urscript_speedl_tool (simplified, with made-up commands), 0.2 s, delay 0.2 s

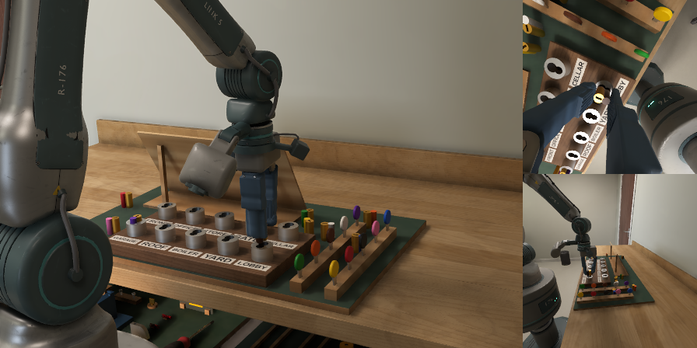R -24 408 1009, 1 100 0, -37 1 -93, 24. Camera 498, -1 30 95, 100 5 0

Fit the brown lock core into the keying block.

speedl(in_tool([0.003, 0.000, 0.011, -0.07, -0.01, -0.04]), a=5)
rq_move(255)
